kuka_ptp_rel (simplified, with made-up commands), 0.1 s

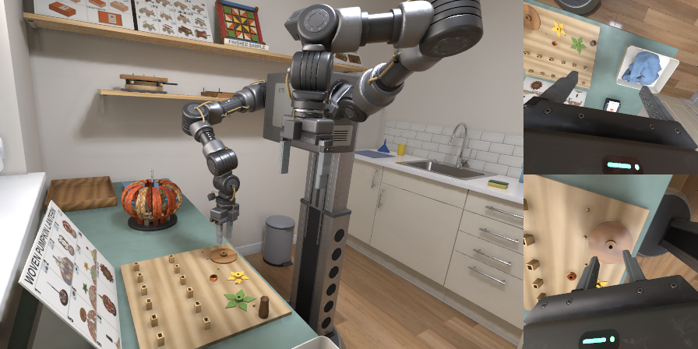R joints 76 -6 -122 90 -59 -14 71, 387 2 90, 0 0 -100, -91 -42 0, 43. L joints 137 57 -132 117 -79 21 142, 432 431 443, 0 0 -100, 0 100 0, 110. Torso joints 879. Base. Camera 844 890 598, -54 -80 -25, -84 54 7

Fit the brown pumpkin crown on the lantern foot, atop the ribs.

R: PTP_REL {A1 -1.45, A2 -0.28, A3 -0.69, A4 -2.17, A5 1.00, A6 -0.23, A7 -1.55}
